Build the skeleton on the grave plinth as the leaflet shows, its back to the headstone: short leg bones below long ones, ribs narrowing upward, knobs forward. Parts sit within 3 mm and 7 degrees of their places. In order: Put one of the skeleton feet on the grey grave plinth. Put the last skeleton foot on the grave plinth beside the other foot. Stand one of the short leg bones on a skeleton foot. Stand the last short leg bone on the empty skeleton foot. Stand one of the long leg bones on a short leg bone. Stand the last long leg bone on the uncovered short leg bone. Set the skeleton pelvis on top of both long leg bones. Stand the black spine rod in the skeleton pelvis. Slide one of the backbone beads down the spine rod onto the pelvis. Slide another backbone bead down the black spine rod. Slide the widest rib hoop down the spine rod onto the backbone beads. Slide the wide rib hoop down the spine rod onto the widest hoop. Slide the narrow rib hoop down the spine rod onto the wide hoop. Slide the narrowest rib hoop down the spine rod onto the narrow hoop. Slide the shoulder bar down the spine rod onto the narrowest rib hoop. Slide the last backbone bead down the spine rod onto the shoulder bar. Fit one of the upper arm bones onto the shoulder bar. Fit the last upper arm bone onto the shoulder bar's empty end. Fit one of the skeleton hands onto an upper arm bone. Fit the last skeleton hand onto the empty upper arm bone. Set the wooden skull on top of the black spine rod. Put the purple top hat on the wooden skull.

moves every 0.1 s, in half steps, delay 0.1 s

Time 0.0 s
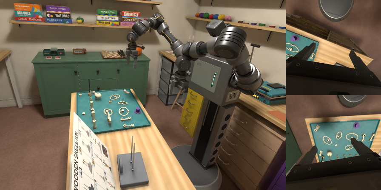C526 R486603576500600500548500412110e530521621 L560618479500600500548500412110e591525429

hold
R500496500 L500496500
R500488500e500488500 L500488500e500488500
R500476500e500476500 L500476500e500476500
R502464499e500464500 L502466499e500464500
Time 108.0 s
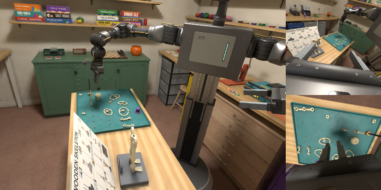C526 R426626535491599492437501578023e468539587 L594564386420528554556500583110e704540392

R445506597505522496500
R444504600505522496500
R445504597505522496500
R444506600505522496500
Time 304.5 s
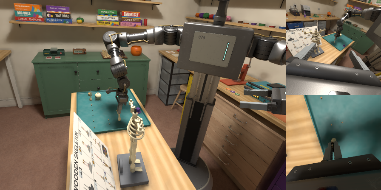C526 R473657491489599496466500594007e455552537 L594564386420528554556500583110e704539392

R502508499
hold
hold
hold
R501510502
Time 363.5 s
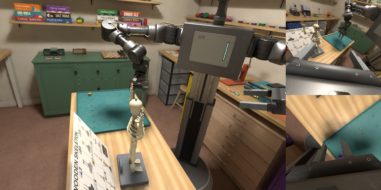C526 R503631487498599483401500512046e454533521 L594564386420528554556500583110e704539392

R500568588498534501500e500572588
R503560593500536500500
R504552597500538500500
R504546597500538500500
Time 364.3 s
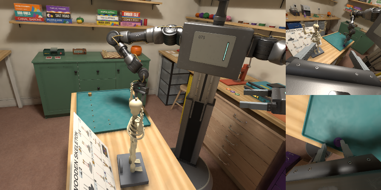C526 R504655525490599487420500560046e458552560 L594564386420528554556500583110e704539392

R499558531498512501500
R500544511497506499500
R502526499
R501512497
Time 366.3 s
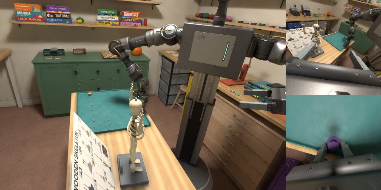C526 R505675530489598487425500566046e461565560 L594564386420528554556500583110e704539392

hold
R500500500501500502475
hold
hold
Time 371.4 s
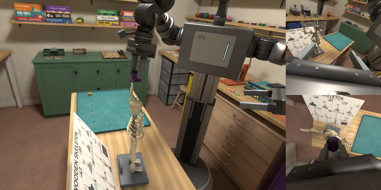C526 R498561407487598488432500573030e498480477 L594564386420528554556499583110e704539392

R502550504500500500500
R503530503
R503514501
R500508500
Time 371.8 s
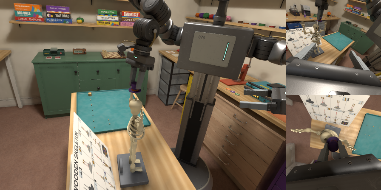C526 R498571407487598488432500573030e494486474 L594564386420528554556500583110e704539392

hold
hold
R501500502
hold
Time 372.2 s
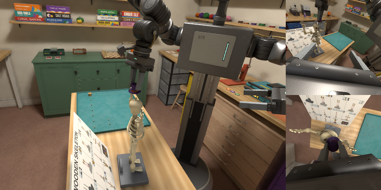C526 R498571407487598488432500573030e494487474 L594564386420528554556500583110e704539392

hold
hold
hold
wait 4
R502500486
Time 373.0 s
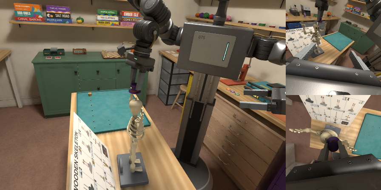C526 R498571407487598488432500573030e494487474 L594564386420528554556500583110e704539392

R507502471
R509504461
R510506463
R506512475
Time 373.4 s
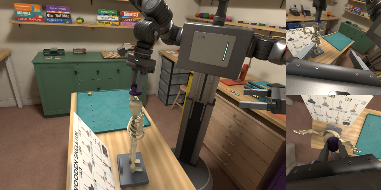C526 R499572402487599488432500573030e498489470 L594564386420528554556500583110e704539392

R504516489
R500516500
R499514503
hold
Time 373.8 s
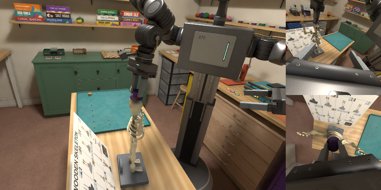C526 R500575399487598488432500573030e500491467 L594564386420527554556500583110e704539392

hold
hold
hold
hold
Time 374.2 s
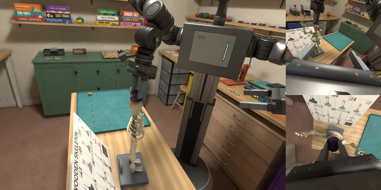C526 R500576399487598488432500573030e499492467 L594564386420527554556500583110e704539392

R498506501
R498510501
R500508500
hold
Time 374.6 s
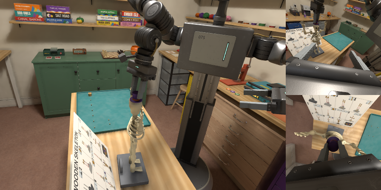C526 R500577399487598488432500573030e499492467 L594564386420528554556500583110e704539392

R501500502
hold
hold
hold
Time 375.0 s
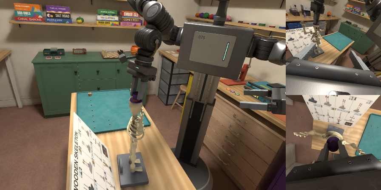C526 R500577399487598488432500573030e499493467 L594564386420527554556500583110e704539392

R500500500500500500510
R500500500500500500508
hold
hold
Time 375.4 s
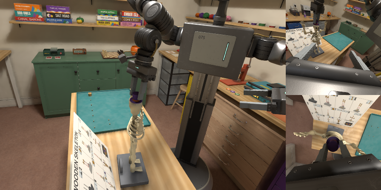C526 R500577399487598488432500573040e499493467 L594564386420528554556500583110e704539392

R500488500
R500470500
R505452515
R514446542
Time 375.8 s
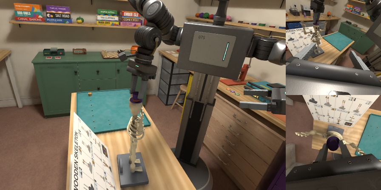C526 R500575399487598488432500573038e499491467 L594564386420528554556500583110e704539392

R525456570
R532476591
R532494600500500500540
R531500598502500499540
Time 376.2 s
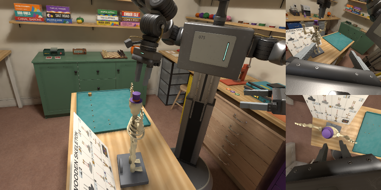C526 R504566411487598488432500573038e494483477 L594564386420527554556500583110e704539392

R531500587502500499540e469482549
R527500574502500499538e479484540
R521500556e485488531
R515502537
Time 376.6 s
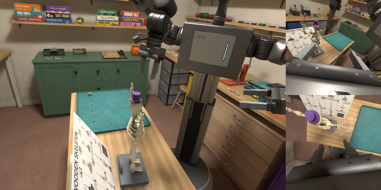C526 R510566429487598487432500573071e487480487 L594564386420528554556500583110e704539392

R507500521
hold
hold
hold
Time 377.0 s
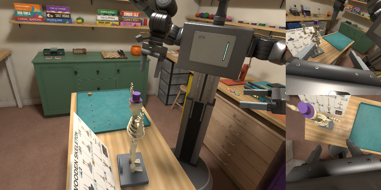C526 R512566434487598488432500573080e486479490 L594564386420528554556500583110e704539392

hold
hold
hold
hold
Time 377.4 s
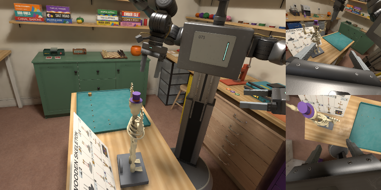C526 R512566434487598488432500573080e486479490 L594564386420528554556500583110e704539392

hold
hold
hold
hold
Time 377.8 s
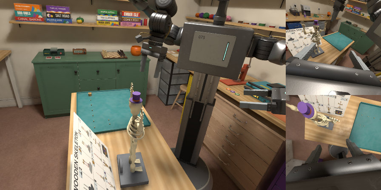C526 R512566434487598488432500573080e486479490 L594564386420528554556500583110e704539392

done
